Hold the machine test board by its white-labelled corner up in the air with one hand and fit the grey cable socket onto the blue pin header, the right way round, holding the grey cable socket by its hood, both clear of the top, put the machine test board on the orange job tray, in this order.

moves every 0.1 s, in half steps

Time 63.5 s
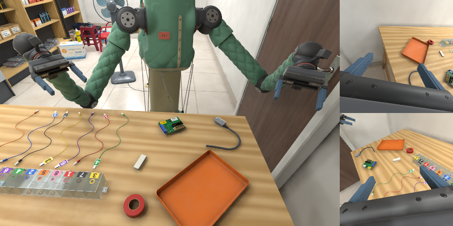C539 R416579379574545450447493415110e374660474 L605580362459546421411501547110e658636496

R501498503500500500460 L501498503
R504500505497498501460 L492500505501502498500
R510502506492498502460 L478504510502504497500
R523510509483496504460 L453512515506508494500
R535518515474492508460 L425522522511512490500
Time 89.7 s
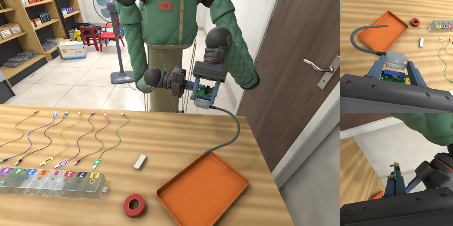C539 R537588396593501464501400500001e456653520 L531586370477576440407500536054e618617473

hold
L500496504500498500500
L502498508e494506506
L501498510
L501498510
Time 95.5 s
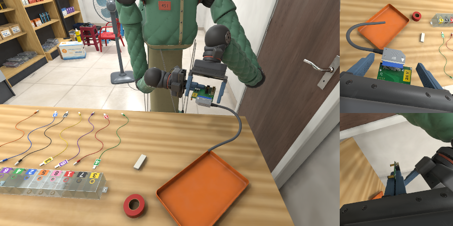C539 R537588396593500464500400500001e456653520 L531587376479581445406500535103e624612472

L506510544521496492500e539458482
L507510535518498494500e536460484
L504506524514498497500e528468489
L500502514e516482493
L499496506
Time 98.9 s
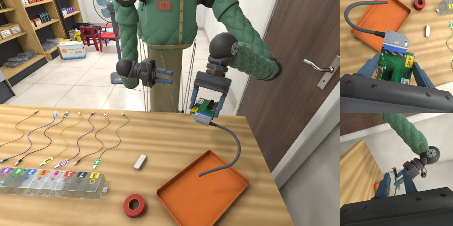C539 R504584409594501465500400500030e434654531 L532594362478589460412499548079e632594461

R474492512e486498503 L496524408498520499500
R491496506e496502495 L495524410498520499500
Re501502494 L495528410500520500500
L495530410500520500500
L495530410498520499500
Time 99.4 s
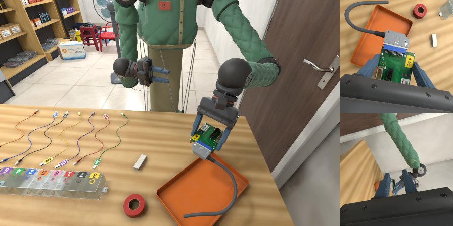C539 R502583410594500465500400500030e432653532 L531603336471589466423499564079e624589450

L495528412497520501500
L496526415497518501500
L497522421498516499500
L495514443498512499500e450486467
L498506466498508499500
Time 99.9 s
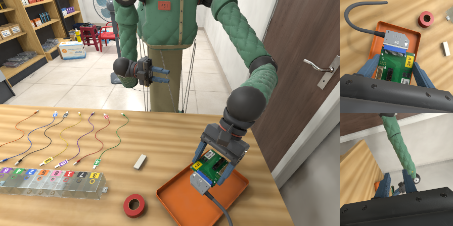C539 R502583410594500465500400500030e432653533 L530610316466589471433499575079e612584440

L498500487
hold
hold
hold
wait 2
L502496501
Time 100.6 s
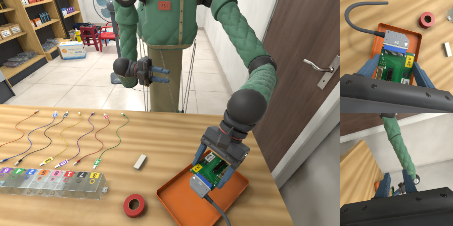C539 R502583410594500465500400500030e432653533 L530610315466589470434500575079e610583439

R503496502
hold
R501498503
L501496503
hold
L500502504499502502500
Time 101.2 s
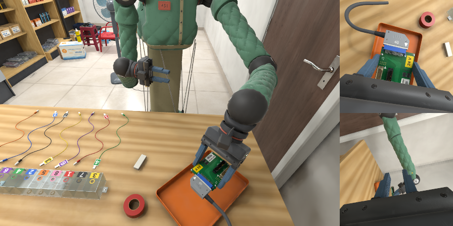C539 R502583410594500465500400500030e432653533 L530610315466589470434500575079e610583439

L497512508498502503500
L497532512
L497552512496500502500
L499564509
L500568507499500502500
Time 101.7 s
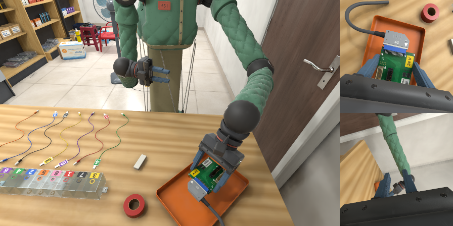C539 R502583410594500465500400500030e432653532 L529622317464588469435500576079e611589443

L501552503
L499538502
L499522502
L499508502
L501500503
